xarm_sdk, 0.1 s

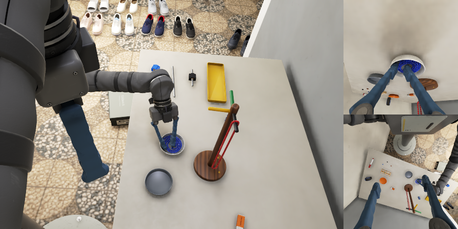R 327 -94 584, 0 0 -100, -16 99 0, 124. L 582 143 22, 0 -50 -87, 100 0 0, 17. Camera 362 -320 903, 26 54 -80, 94 -34 7
right.set_servo_cartesian([327.0, -94.1, 583.5, 179.9, 0.0, -170.9])
right.set_gripper_position(850)
left.set_servo_cartesian([582.4, 142.6, 22.4, 180.0, 29.8, 90.1])
left.set_gripper_position(118)

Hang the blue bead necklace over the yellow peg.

right.set_servo_cartesian([327.0, -94.2, 583.5, 179.9, 0.0, -170.9])
left.set_servo_cartesian([582.1, 142.6, 20.8, 180.0, 29.9, 90.1])
left.set_gripper_position(56)
